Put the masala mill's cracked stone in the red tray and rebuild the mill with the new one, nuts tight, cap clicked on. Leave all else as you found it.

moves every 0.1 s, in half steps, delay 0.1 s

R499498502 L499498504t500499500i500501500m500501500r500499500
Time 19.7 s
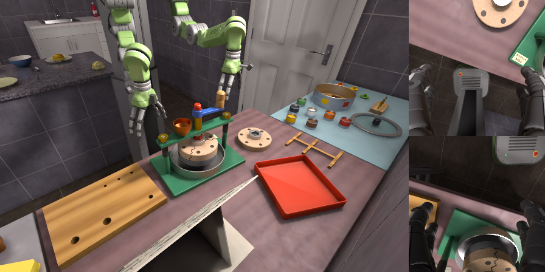C536 R447613424500600500549500587126t518426647i518574647m482574647r482426647e418570493 L531599473500600500451500413126t518574647i518426647m482426647r482574647e492552538

R506496495 L498486493500494500500t500494500i500506500m500506500r500494500
R515492484500498500500 L498468479500484500500t500488500i500512500m500512500r500488500
R521486477500496500500 L496450463500464500500t500489500i500512500m500512500r500488500
R524480476500494500500 L496438451500436500500t500491500i500511500m500511500r500489500
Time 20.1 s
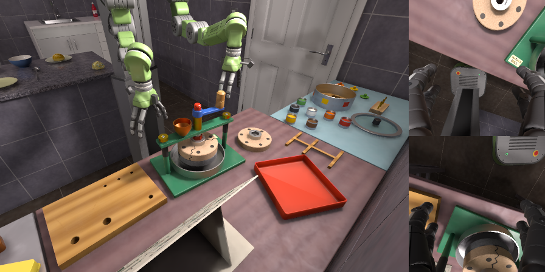C536 R450611421500600500548500588126t518426647i518574647m482574647r482426647e420569489 L531593468500600500464500407110t518563647i518437647m482437647r482563647e493548534

R526476483500494500500 L495436446498420499500t500494500i500504500m500504500r500496500
R526470489498494499500 L495442448498414499500t500495500i500504500m500504500r500496500
R518474495e508478486 L494446450500412500500t500500501i500506501m500506501r500494501
Re504484495 L494448450500412500500t500490502i500525500m500525500r500475500
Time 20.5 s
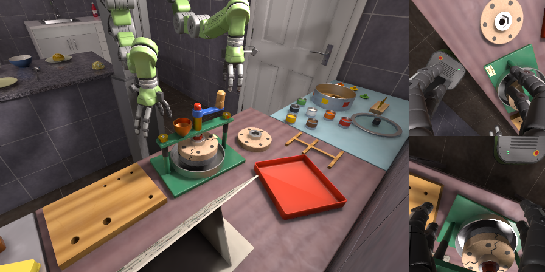C536 R455606418500600500544500590126t518426647i518574647m482574647r482426647e423567485 L530582458500600500517500401098t518557647i518442647m482442647r482558647e495541525

R501496504 L494450444498414499500t500500499i500501500m500501500r500499500
L492450435498414499500t500494500i500508500m500508500r500492500
L494454436498430499500t500503498i500489499m500489499r500511499
L494466442498456499500
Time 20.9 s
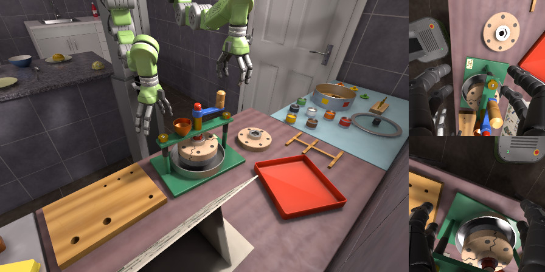C536 R456606418500600499544501590126t518426647i518574647m482574647r482426647e423564485 L529571442500600501576501434084t518552647i518453648m482453648r482547648e498527511

L496478463498480499500
L498488487t500501500
L499496502498498499500
hold
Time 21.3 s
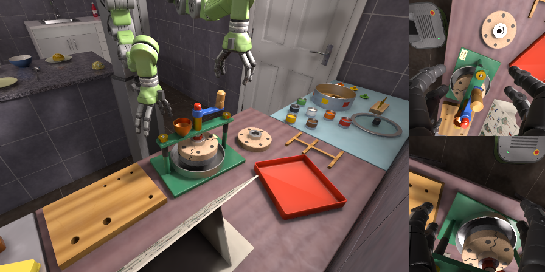C536 R456606418500600500544500590126t518426647i518574647m482574647r482426647e423564485 L528568437500600501581501442093t518555646i518446647m482446647r482554647e498518507

hold
L498500506
hold
hold
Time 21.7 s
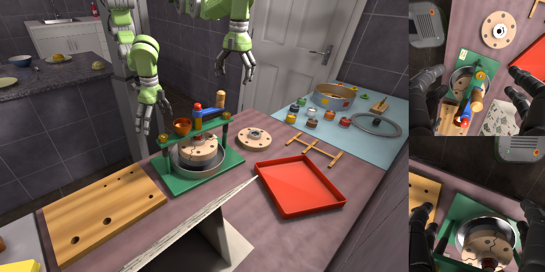C536 R456606418500600500544500590126t518426647i518574647m482574647r482426647e423564485 L528568437500600500582500442094t518555647i518445647m482445647r482554647e498519507

R497498503
L498498506
hold
hold
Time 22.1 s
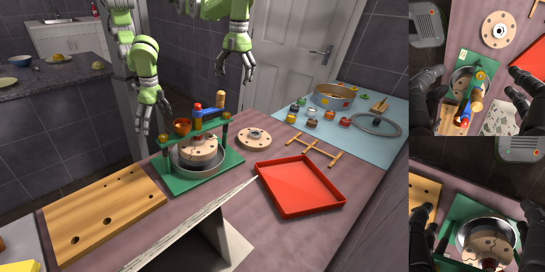C536 R455606418500600500544500590126t518426647i518574647m482574647r482426647e423564485 L528568437500600500582500442094t518555647i518445647m482445647r482554647e498519507

hold
R499498504 B501499495
B504495482
B508490465
B512486450
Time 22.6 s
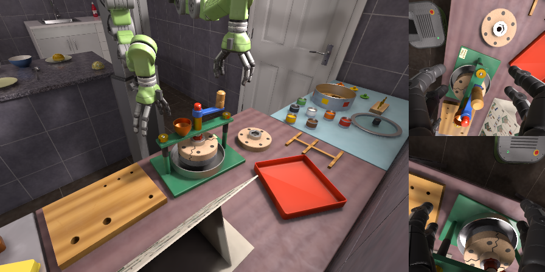C536 R451605416500600499547501588126t518426647i518574647m482574647r482426647e420564483 L525568433500600500579500439094t518555647i518445647m482445647r482554647e496519501

B514483440
B515481435
R498500500 B514481435
B513483439
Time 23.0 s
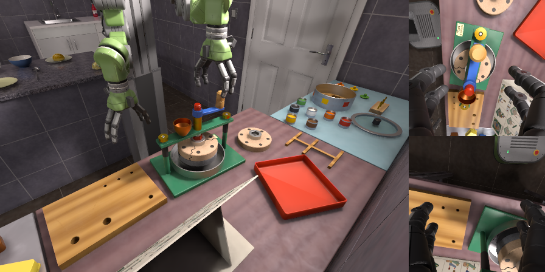C536 R431606404500600500560500580126t518426647i518574647m482574647r482426647e412564476 L506569409500600500569501428094t518555647i518445647m482445647r482554647e490518484

B511486450
B508490464
R504494508500500500500 B504495481
R504496506
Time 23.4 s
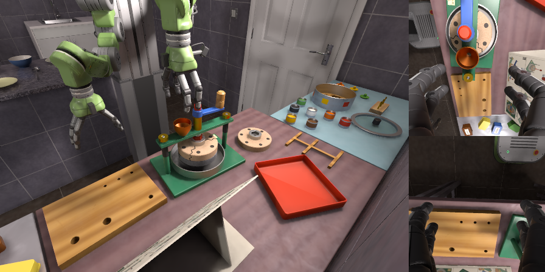C536 R408606396500600500573500569126t518426647i518574647m482574647r482426647e401564471 L483568389500600501556500417094t518555647i518445647m482445647r482555647e479519465

hold
hold
hold
hold
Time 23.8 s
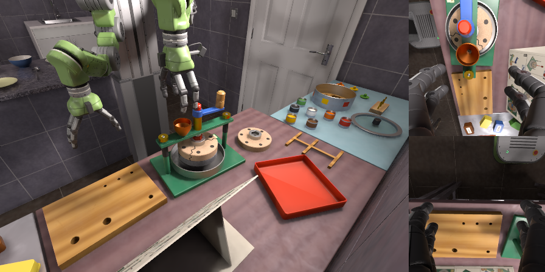C536 R409605397500600500573500569126t518426647i518574647m482574647r482426647e401564471 L484568390500600500556500417094t518555647i518445647m482445647r482555647e479519466

hold
hold
hold
hold
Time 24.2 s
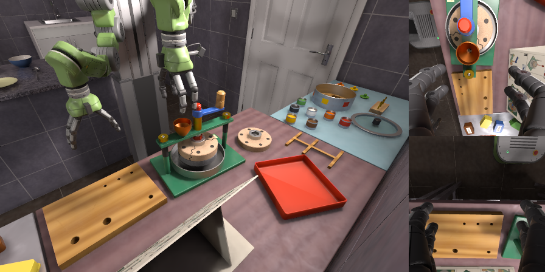C536 R408606396500600500573500569126t518426647i518574647m482574647r482426647e401564471 L483568389500600501556500417094t518555647i518445647m482445647r482555647e479519466

R490490493500502500500t500503500i500497500m500497500r500503500 L503514518t500494500i500503500m500503500r500497500
R475482480500506500500t500509500i500491500m500491500r500509500 L502532526t500489500i500509500m500509500r500491500
R462482468500510500500t500512500i500488500m500488500r500512500 L502554534t500488500i500512500m500512500r500488500
R458486465498514500500t500506501i500496501m500496501r500504501 L504564536t500499500i500505500m500505500r500495500
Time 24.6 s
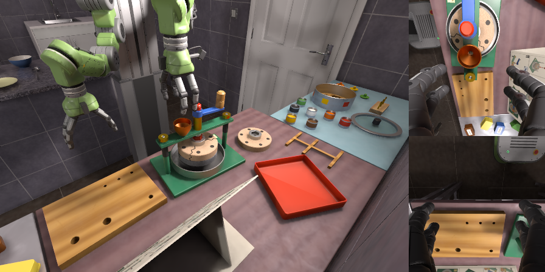C536 R405604394500600500575500567119t518432647i518567647m482567647r482433647e400562466 L483573392500600500556500417081t518547647i518451647m482451647r482549647e479529469

R456492463498516500500t500513502i500479503m500479503r500521503 L504562534t500489499i500520498m500520498r500480498
R456498463498516502500t500498499i500497499m500497499r500503499 L503544524t500504500i500503500m500503500r500497500
R460504468500514502500t500498498i500500498m500500498r500500498 L503522516t500501500
R468508476500508500500t500497499i500506498m500506498r500494498 L501506508t500498500i500498500m500498500r500502500
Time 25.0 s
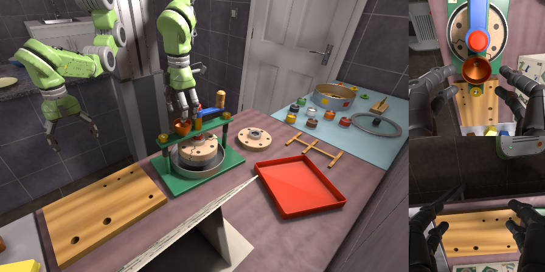C536 R395603385500600500582500558099t518440648i518555648m482555648r482445648e398561458 L484585397500600500556500417064t518543647i518463646m482463646r482537646e479540473

R481504487498504500500t500513501i500483500m500483500r500517500 Lt500497500i500497500m500497500r500503500
R494500496t500502500i500501500m500501500r500499500
hold
Ri500511499m500511499r500489499
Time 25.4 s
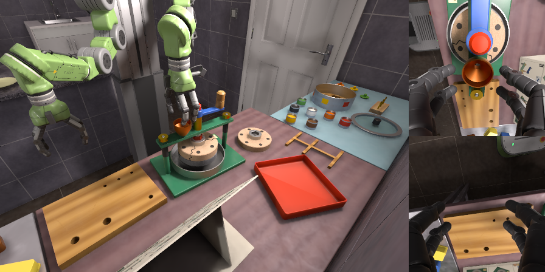C536 R391604382500600500583500555088t518445648i518550648m482550648r482450648e397561456 L484585398500600500556500417066t518541647i518459646m482459646r482541646e479540473

hold
R500498504
R500498504 L500496506
hold
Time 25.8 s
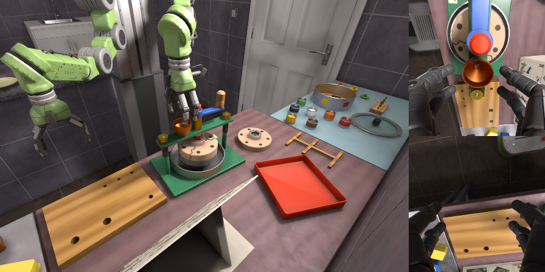C536 R392604382500600500583500555105t518440647i518560647m482560647r482440647e397562457 L484585398500600500556500417067t518541647i518458647m482458647r482542647e479540473

hold
R500498506 L500498506
hold
hold
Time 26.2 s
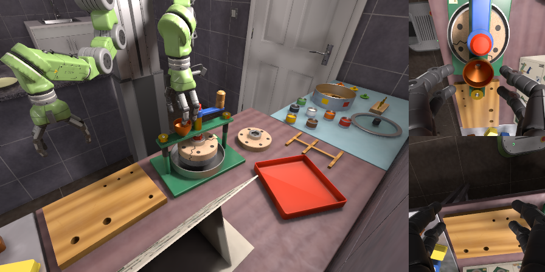C536 R392604382500600500583500555105t518440647i518560647m482560647r482440647e397562457 L484585398500600500556500417067t518541647i518458646m482458647r482542647e479540473

Rt500506500i500495500m500495500r500505500 L498510500498500500500
R500498502i500490500m500490500r500510500 L496524498
L498532500
Ri500496500m500496500r500504500 L500532502
